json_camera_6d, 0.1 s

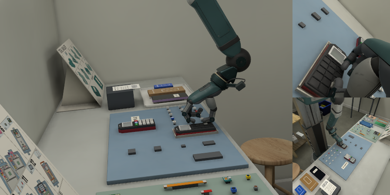R 168 85 1215, -2 96 26, -100 -2 -2, 11, tips 17 29 105, 18 66 108, 7 43 74. Camera 1249, -9 -96 -26
{"arm": {"position": [0.168, 0.085, 1.215], "rotation": [0.010, 0.264, -0.964, -1.000, -0.017, -0.015], "gripper": 0.011, "thumb": [0.017, 0.029, 0.105], "index": [0.018, 0.066, 0.108], "middle": [0.007, 0.043, 0.074]}}

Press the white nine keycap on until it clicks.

{"arm": {"position": [0.170, 0.098, 1.219], "rotation": [0.011, 0.263, -0.965, -1.000, -0.017, -0.016], "gripper": 0.012, "thumb": [0.018, 0.028, 0.107], "index": [0.018, 0.066, 0.108], "middle": [0.007, 0.043, 0.074]}}
